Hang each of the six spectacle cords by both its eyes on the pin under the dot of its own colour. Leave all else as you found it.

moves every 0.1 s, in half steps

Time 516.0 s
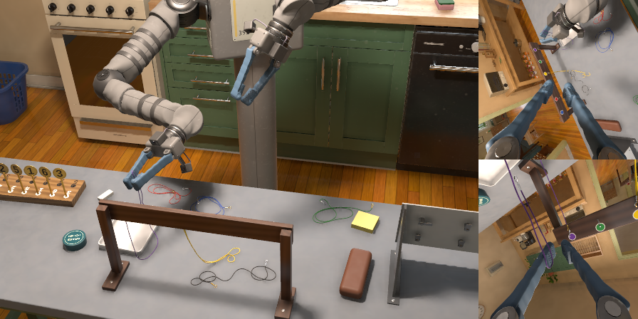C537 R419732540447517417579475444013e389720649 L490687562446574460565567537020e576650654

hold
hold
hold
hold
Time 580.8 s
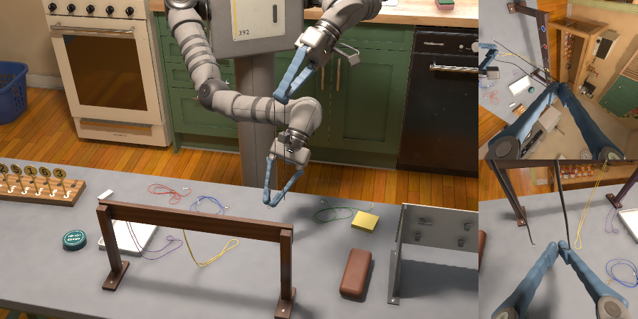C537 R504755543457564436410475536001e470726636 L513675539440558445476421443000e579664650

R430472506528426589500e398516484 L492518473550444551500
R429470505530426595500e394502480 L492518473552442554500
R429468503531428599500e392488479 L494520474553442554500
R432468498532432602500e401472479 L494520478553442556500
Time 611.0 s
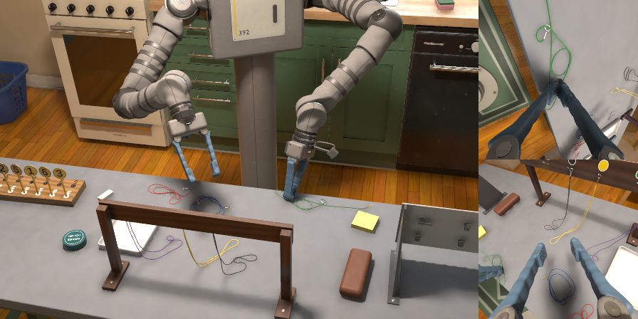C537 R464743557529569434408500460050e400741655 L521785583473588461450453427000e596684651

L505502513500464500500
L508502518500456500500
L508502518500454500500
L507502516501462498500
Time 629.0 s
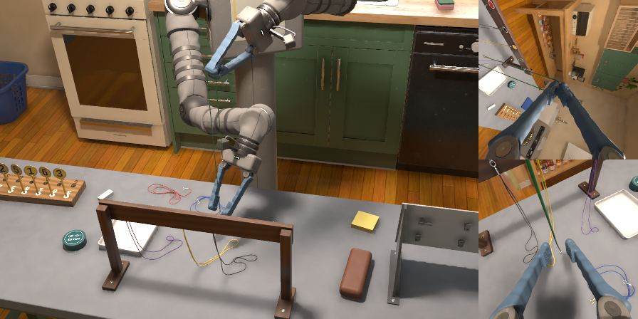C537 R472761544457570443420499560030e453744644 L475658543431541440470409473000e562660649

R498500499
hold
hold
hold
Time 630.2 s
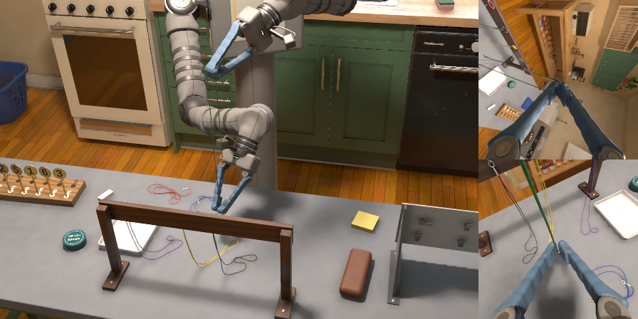C537 R471761544457570443420500560002e453745644 L475658543431541440470409473000e562660649

hold
hold
hold
hold
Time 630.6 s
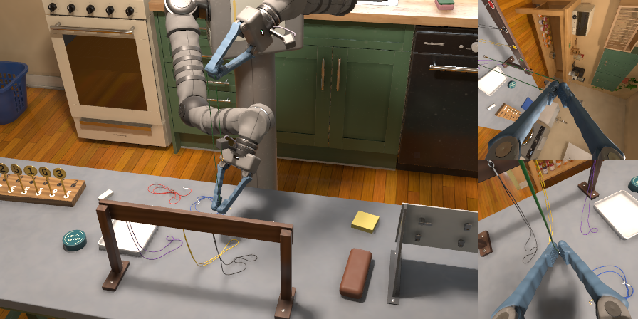C537 R471761544457570443420499560001e453745644 L475658543431541440470409473000e562660649

hold
hold
R502500501
hold
hold
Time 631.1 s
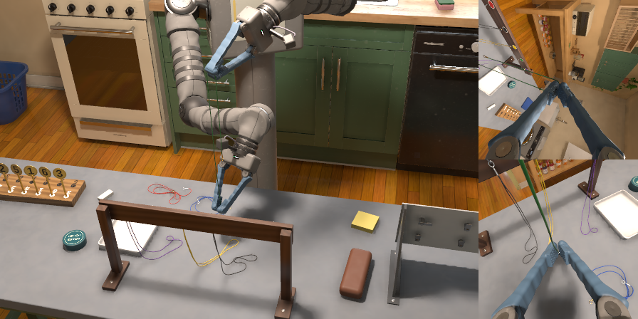C537 R472761544457570443420500560001e453745644 L475658543431541440470409473000e562660649

hold
hold
hold
hold
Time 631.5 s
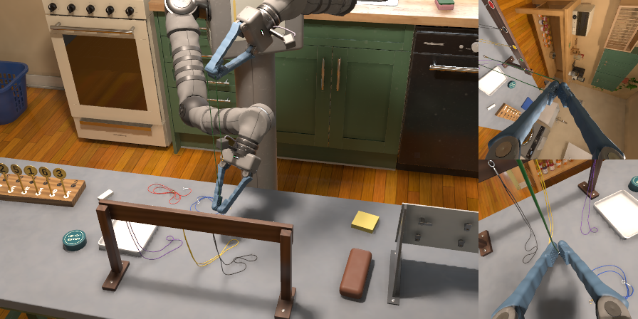C537 R472761544457570443420500560001e453745644 L475658543431541440470409473000e562660649

R490496503503490510500 L500502500508496506500e499492502
R480492507508478523500 L500506500518490514500
R462484513517458544500 L500514500536480528500
R450476516525444560500 L500522500551470538500
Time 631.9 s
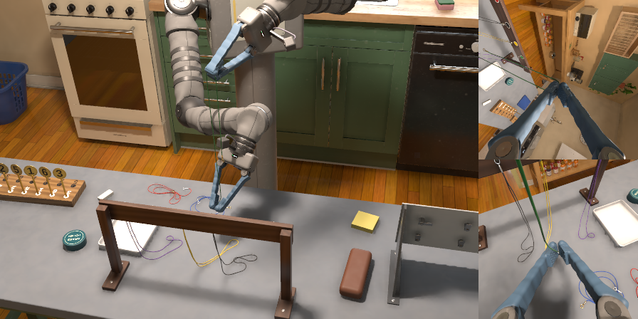C537 R469760545456567440415489551001e449746645 L475659543431541440477409464000e562659649

R436470519531432578500e394496500 L501526498563462546500
R429468521536428586500e380486498 L500528500570458550500
R427466520539426594500e375472494 L500532500573456554500
R429462514540430597500e380458492 L500536500575454555500
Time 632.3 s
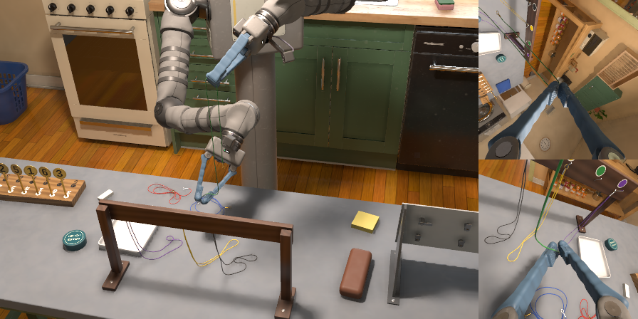C537 R458755548452557433418443511001e431744644 L475664543433545441512428432000e561659649

R435456506541432599500 L502544501575454555500
R439452496543436602500 L500550500573452554500e506498500
R441448491544440604500 L501558503573452554500e511500500
R443448487545444607500 L502560501573450554500e511500500
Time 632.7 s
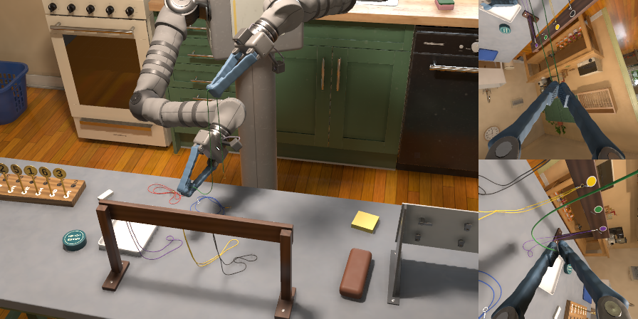C537 R449748549449546427458413474001e414734642 L475670543434548442545463419000e562659649

R444448484545448607500 L502564501573448554500e507502499
R446450478546452610500 L500564500571448553500e503504499
R453458461546456610500 L500564500571448553500e501504498
R461468443546460610500 L502564501572448551500e499506497
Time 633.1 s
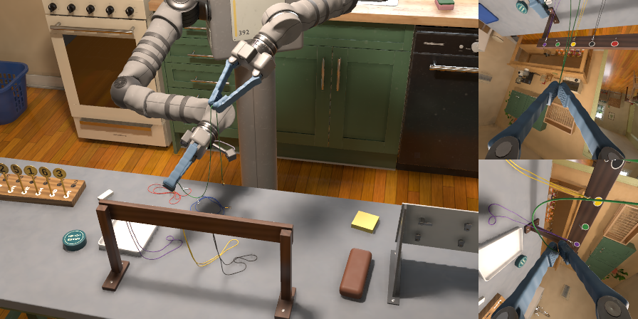C537 R440739545447531421532421448001e403721640 L475682543436551443573519434000e563660649

R470480421542466604500 L502564501572446551500e500514496
R477488408537472595500 L502564501570444550500
R483492411529480572500 L500564500570444550500
R487496421519486549500 L500564500568444550500e498520495
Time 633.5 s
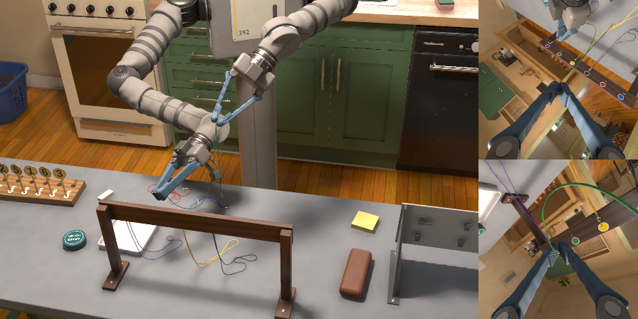C537 R435736532446520418573463443001e405710635 L476692543437555445576560474000e562662649

R491496442511492526500 L499562502566444549500e498520495
R494500461 L499558502561446547500e500524494
L500548500551456538500
R499500491 L500534500538466529500
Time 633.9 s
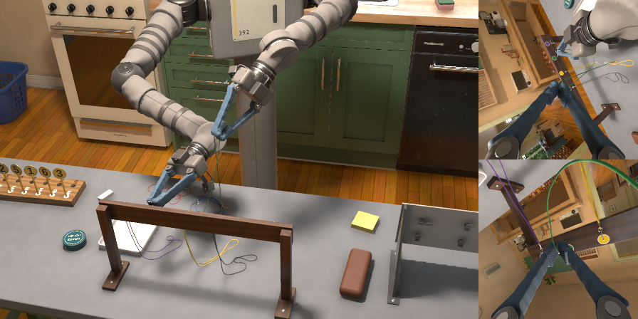C537 R434736524447517417579475444001e408708633 L475701543439558446560578515000e562665648

L500520500
L499510502510490506500
hold
hold
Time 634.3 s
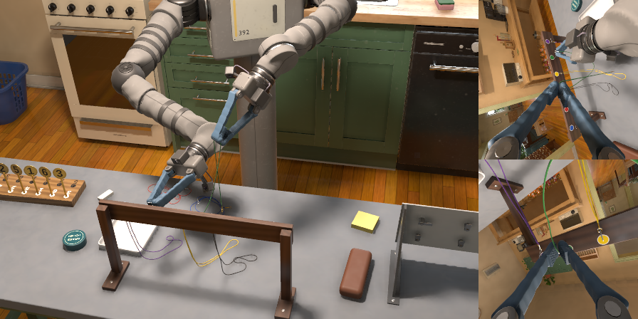C537 R434736523447517417579475444001e408707633 L475704543439559446550580532000e562666647

hold
hold
hold
R503500499
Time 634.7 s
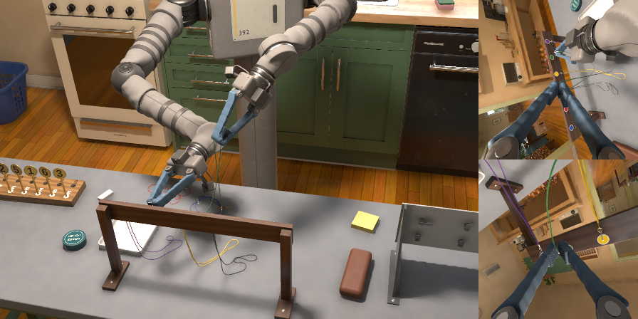C537 R434736523447517417579474444001e408707633 L475704543440559446550580532000e562666648

R507500499
R510498496
R513498495
R511498494
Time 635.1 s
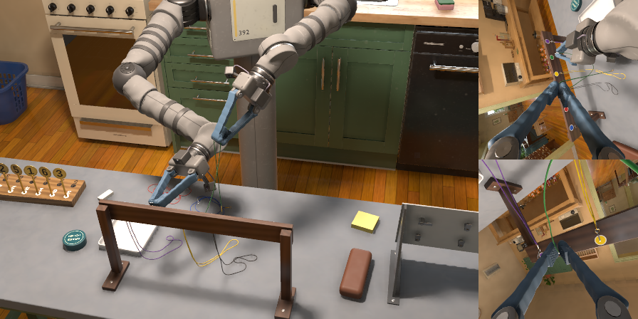C537 R435736523447517417579474444001e410708632 L475704543440559446550580532000e562666648

R511498494
R507500492
R505502493
R501506492
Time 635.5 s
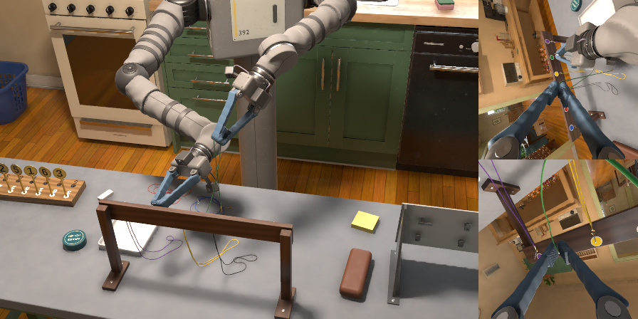C537 R437736522447518417579474444001e411708632 L475704543440559446550580532000e562666648

R497506492 L500500500501500503500
R497508490
R497508490
R498508488 L501500498500500500500
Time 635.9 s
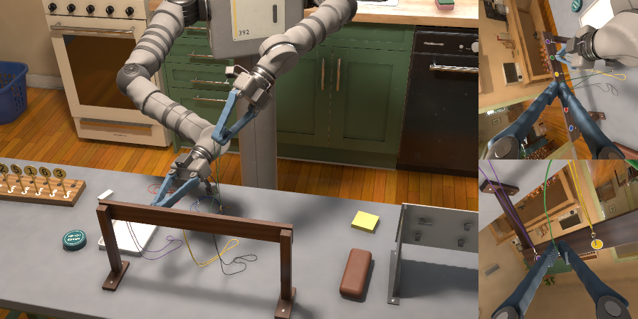C537 R436737520447517417579474444001e412708631 L475704543439559447549581532000e562666647

R496510488
R496508488 L500500500
R497508490
hold
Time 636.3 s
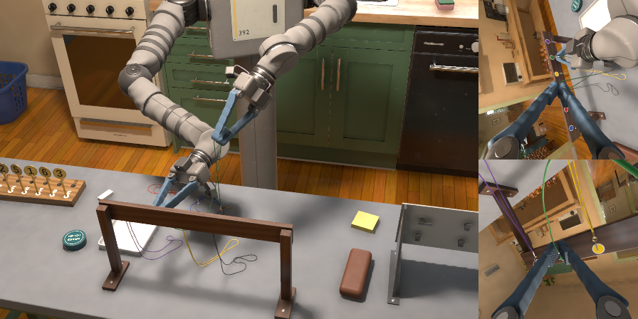C537 R436738518447517417579474444001e414708631 L475704543439559447550581532000e562666647

hold
hold
hold
hold
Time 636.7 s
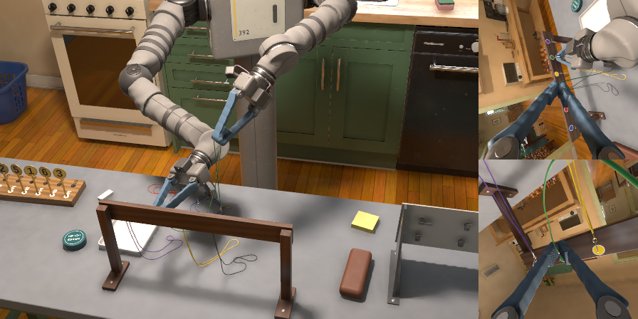C537 R436738518447517417579474444001e414708631 L476704543439559447550581532000e562666647

R500500500500500500510
R500500500500500500507
hold
hold
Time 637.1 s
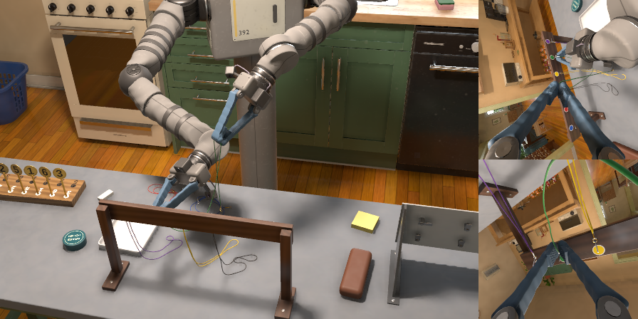C537 R436738518447517417579474444001e414708631 L476704543439559447550581532000e562666647

hold
hold
hold
R501500503
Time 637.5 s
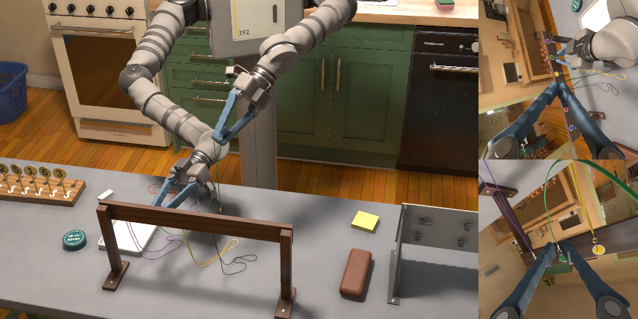C537 R436738518447517417579474444013e414708631 L476704543439559447550581532000e562666647

R504502506
R508506516
R513506527
R512500539
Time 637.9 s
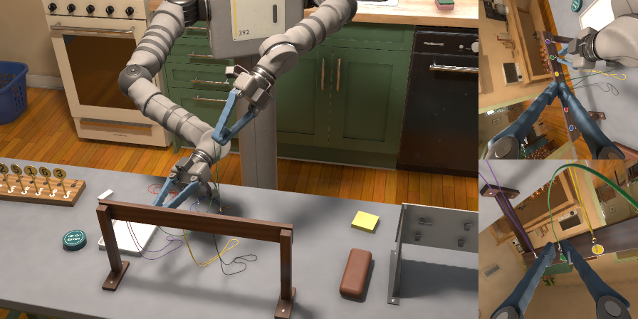C537 R437739520447517417579474444013e413709631 L476704543439559447550581532000e562666647

R507488552e469500513
R502476564499500497500
R497466575497500492500
R503466577491500475500
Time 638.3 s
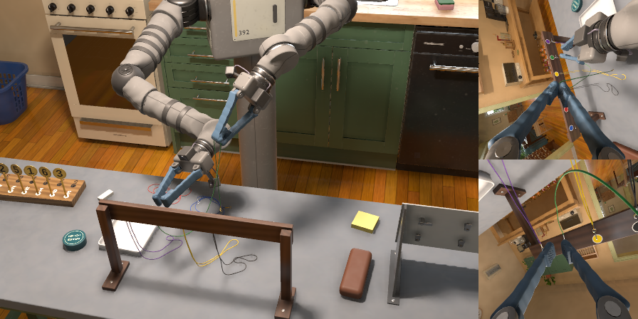C537 R438736530448518417579473445013e407709634 L476704543439559447550581532000e562666647

R510474575483500452500
R522486574477500426500
R532496569472502404500e450526538
R539502568473506392500e456528538
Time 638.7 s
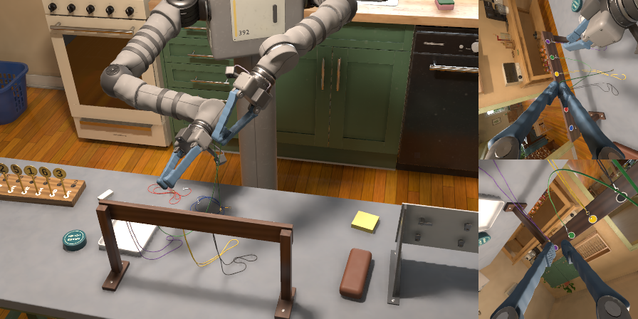C537 R441733542456526414564442450013e397712640 L476704543439559447550581532000e562666647

R542506567475510386500e463530537
R545510564480516386500e471536534
R547512558484518385500e479538530
R553516545491524386500e493540523
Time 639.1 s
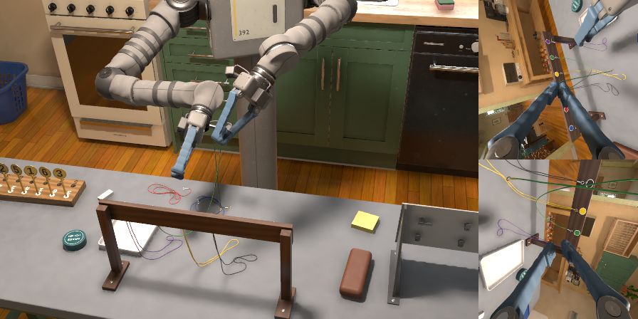C537 R447734551469537412520412456013e392718645 L475704543439559447550581532000e562666647

R560524529495526386500e507542516
R567530515501530386500e523546507
R573536506506534386500e533550503
R575536501511540388500e544552499
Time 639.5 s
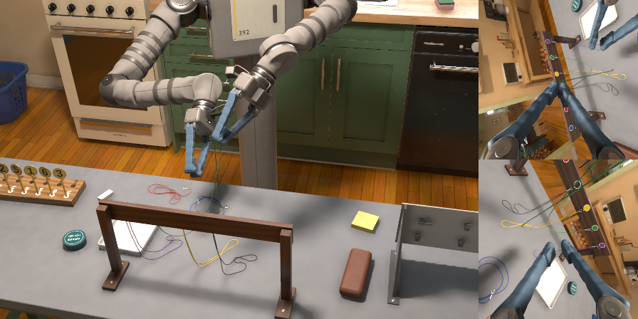C537 R457738556484550415457419461013e394725647 L476704543439559447550581532000e562666647

R576538499514544391532e552552495
R575538496518546397500
R572538497522548403500
R563532500523542418500
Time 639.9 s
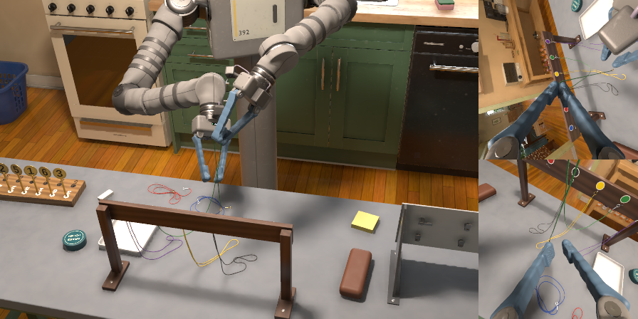C537 R470745556500563423408470475027e403733647 L476704543439559447550581532000e562666647

R549524501521534439500
R530514500513522462500
hold
R506504500503506493500
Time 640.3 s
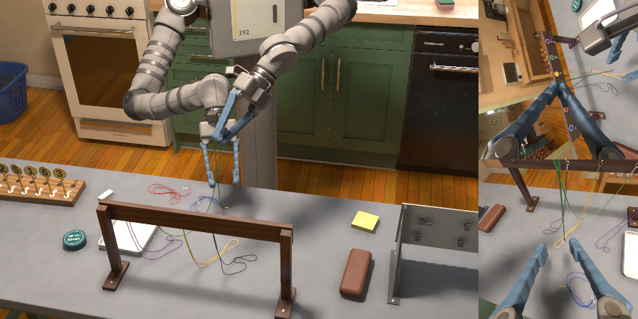C537 R477748556507569428401499489045e410737646 L476704543439559447550581532000e562666647

hold
hold
hold
hold
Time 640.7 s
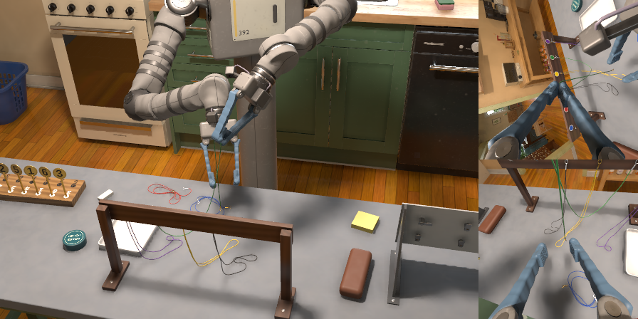C537 R477748556507570429400500490045e410738646 L476704543439559447550581532000e562666647

hold
hold
hold
hold
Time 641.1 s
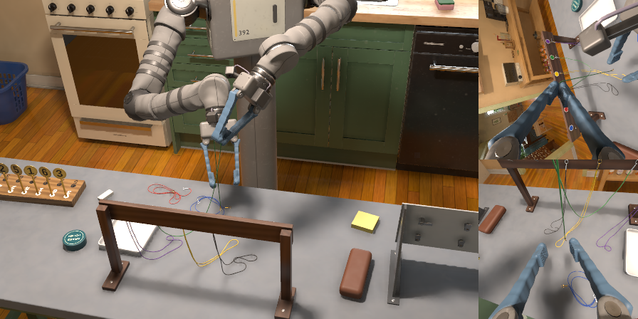C537 R477748556507570429401500490045e410738646 L476704543439559447550581532000e562666647

hold
hold
hold
hold
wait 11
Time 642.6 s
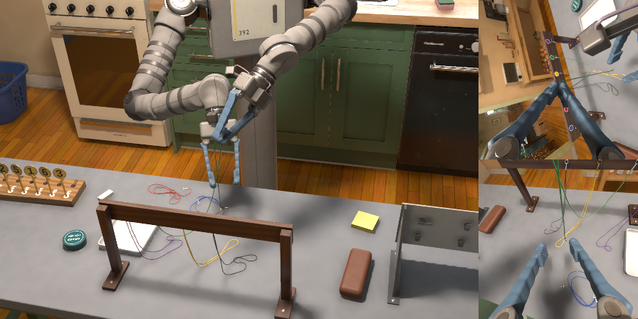C537 R477748556507570429401500490045e410738646 L476704543439559447550581532000e562666647

hold
hold
hold
hold
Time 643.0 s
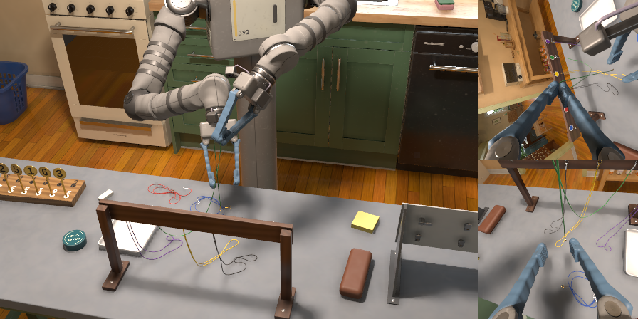C537 R477748556507570429401500490045e410738646 L476704543439559447550581532000e562666647

hold
hold
hold
hold
